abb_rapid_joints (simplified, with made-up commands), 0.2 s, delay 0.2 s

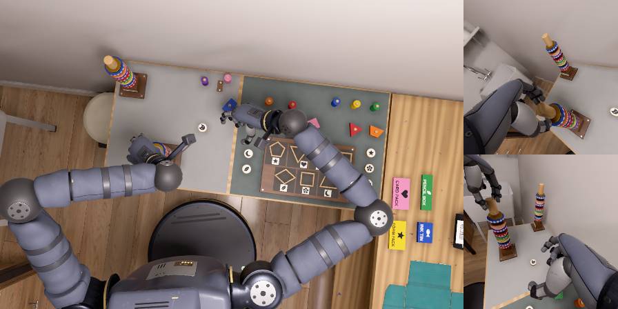R joints 96 67 -96 106 123 -53 -1, 485 -195 254, -31 39 -87, 78 62 0, 45, tips 14 5 121, 15 89 123, 7 43 74, -10 40 66, -21 39 59. L joints 126 11 -108 111 95 -97 137, 447 38 304, 0 0 -100, -70 -72 0, 38, tips 15 -20 124, 24 -73 125, 6 -73 125, -10 -40 66, -21 -39 60. Torso joints 726. Base. Camera 333 -174 1458, 7 -1 -100, -9 -100 0
T_ROB_R: MoveAbsJ [95.8,67.3,-95.6,105.5,122.5,-52.5,-1.1], v10, fine, tool0;
T_ROB_R: g_MoveTo 45.4;
T_ROB_R: Set_thumb [13.8,5.4,121.2];
T_ROB_R: Set_index [15.3,88.5,122.5];
T_ROB_R: Set_middle [6.6,43.1,74.3];
T_ROB_R: Set_ring [-10.2,40.4,65.7];
T_ROB_R: Set_little [-21.3,39.0,59.5];
T_ROB_L: MoveAbsJ [125.7,10.9,-107.8,110.8,95.4,-97.5,137.3], v10, fine, tool0;
T_ROB_L: g_MoveTo 38.4;
T_ROB_L: Set_thumb [15.2,-20.1,124.5];
T_ROB_L: Set_index [23.9,-73.4,125.0];
T_ROB_L: Set_middle [6.1,-73.5,125.5];
T_ROB_L: Set_ring [-9.7,-40.0,66.2];
T_ROB_L: Set_little [-21.3,-39.4,59.6];
Set_torso [726.5];
Set_base [0.0,0.0,0.0];

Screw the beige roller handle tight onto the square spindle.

T_ROB_R: Set_thumb [13.7,5.3,121.2];
T_ROB_R: Set_middle [6.6,43.1,74.4];
T_ROB_R: Set_ring [-10.3,40.5,65.7];
T_ROB_R: Set_little [-21.0,38.9,59.5];
T_ROB_L: MoveAbsJ [125.7,11.2,-107.7,110.9,94.8,-97.1,136.3], v10, fine, tool0;
T_ROB_L: g_MoveTo 16.8;
T_ROB_L: Set_thumb [15.2,-32.2,124.4];
T_ROB_L: Set_index [23.9,-62.4,125.0];
T_ROB_L: Set_middle [6.1,-61.3,125.5];
T_ROB_L: Set_ring [-9.8,-39.8,65.9];
T_ROB_L: Set_little [-20.8,-39.5,59.1];
